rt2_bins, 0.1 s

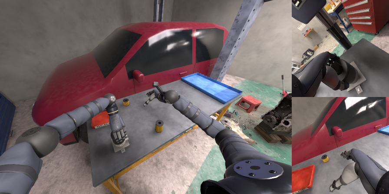R 623 -229 221, 39 60 -70, 84 -54 0, 96, tips 15 -12 123, 21 106 124, 4 106 125, -13 107 122, -28 104 102. L 502 14 104, 0 0 -100, 100 9 0, 74, tips 15 -3 124, 21 -92 126, 4 -92 125, -13 -91 122, -27 -91 108. Base. Camera 131 -32 656, 73 -29 -62, -36 -93 0

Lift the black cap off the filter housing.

0 128 128 128 128 128 128 0 128 128 128 128 128 128 128 128 128 128 128 128 128 128 128 128 128 128 128 128 128 103 129 112 126 128 137 128 128 133 128 128 128 128 128 127 128 128 128 128
